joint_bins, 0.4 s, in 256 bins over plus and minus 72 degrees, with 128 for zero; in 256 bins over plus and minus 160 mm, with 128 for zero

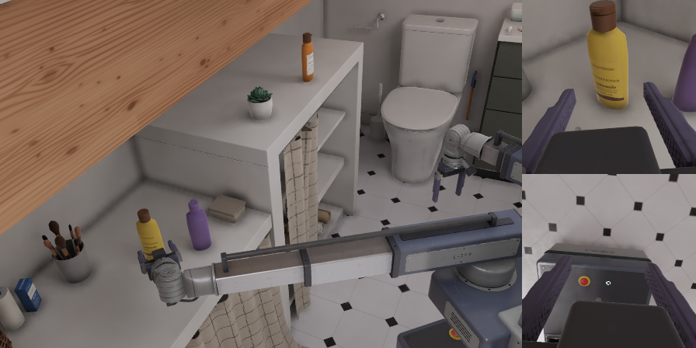R joints -19 3 37 0 -90 19, 466 -27 660, 0 0 -100, 0 -100 0, 80. L joints 80 184 184 70 -74 -84, 404 954 818, 94 11 -33, 12 -99 0, 74. Torso joints 408. Camera -620 887 1733, 79 -19 -58, -29 -95 -8

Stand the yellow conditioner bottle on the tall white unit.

128 128 128 128 128 128 255 128 128 128 128 128 128 236 126
